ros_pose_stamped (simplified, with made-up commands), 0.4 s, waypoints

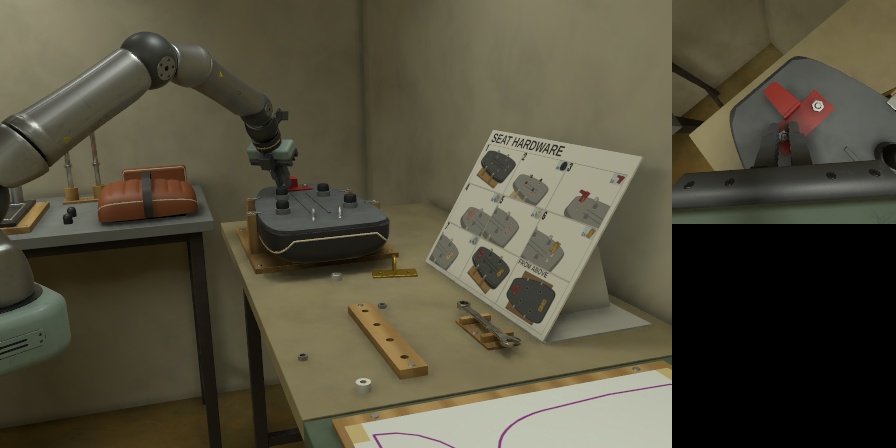R 807 153 121, 49 18 -86, 35 -94 0, 12. Base. Camera -273 -1050 418, 70 67 -25, 68 -73 -4
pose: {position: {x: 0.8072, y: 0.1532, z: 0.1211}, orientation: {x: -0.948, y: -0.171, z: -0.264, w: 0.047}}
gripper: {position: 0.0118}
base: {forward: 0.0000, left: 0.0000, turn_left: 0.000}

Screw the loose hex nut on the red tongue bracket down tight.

pose: {position: {x: 0.8075, y: 0.1529, z: 0.1210}, orientation: {x: -0.957, y: 0.118, z: -0.264, w: -0.035}}
gripper: {position: 0.0000}
base: {forward: 0.0001, left: -0.0001, turn_left: 0.000}
